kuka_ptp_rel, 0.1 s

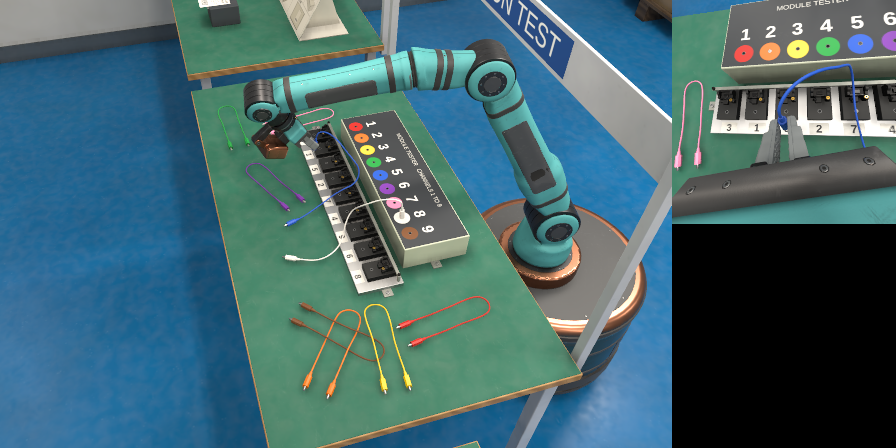R joints 6 25 76 -15 112 -26, 772 -126 916, -56 -19 -81, -32 95 0, 12. Base. Camera 925 1175 1962, -11 -68 -72, -99 17 0

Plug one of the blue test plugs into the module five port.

PTP_REL {A1 0.35, A2 -1.32, A3 2.03, A4 -0.12, A5 -0.78, A6 -0.15}
GRIP(0.4)
